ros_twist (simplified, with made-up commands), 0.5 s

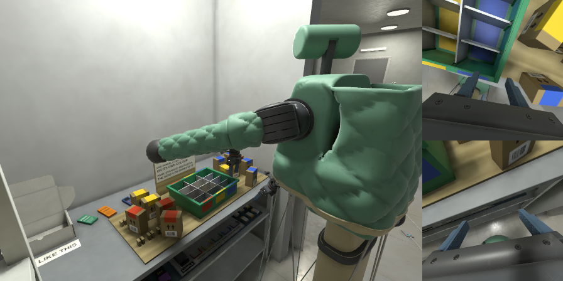R 383 -98 37, 57 0 -82, 0 -100 0, 110. L 543 3 163, 0 0 -100, 28 -96 0, 58. Base. Camera -340 812 769, 78 -55 -31, -58 -81 -1

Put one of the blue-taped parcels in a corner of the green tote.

right_twist: {linear: {x: -0.001, y: -0.001, z: 0.000}, angular: {x: 0.00, y: 0.00, z: 0.00}}
right_gripper: {position: 0.110}
left_twist: {linear: {x: 0.016, y: -0.235, z: -0.001}, angular: {x: 0.00, y: 0.00, z: 0.13}}
left_gripper: {position: 0.109}
cmd_vel: {linear: {x: 0.000, y: 0.000}, angular: {z: 0.000}}
